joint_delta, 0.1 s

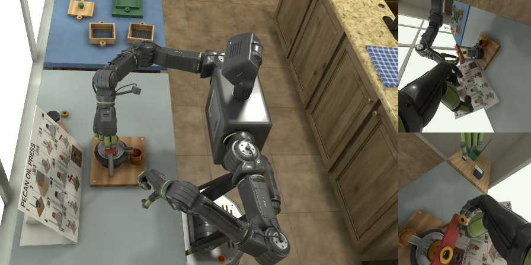R joints 91 14 -72 80 102 -74 -25, 474 78 251, 1 0 -100, -1 100 0, 22, tips 15 27 124, 24 64 125, 6 63 126, -10 43 56, -22 42 51. L joints 98 98 -74 125 122 -62 -76, 373 317 292, 63 -1 -78, 0 100 -1, 33, tips 15 -14 109, 16 -81 110, 6 -43 74, -10 -40 66, -21 -39 60. Torso joints 448. Base. Camera 441 1003 1447, -18 -62 -77, -98 11 15

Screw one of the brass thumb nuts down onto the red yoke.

R494502498504493508498485t500511498i499496499m500494498r500500500l500500500 L500500500500500500500501t500500500i500500501m500500499r500500500l501500499 B500500500
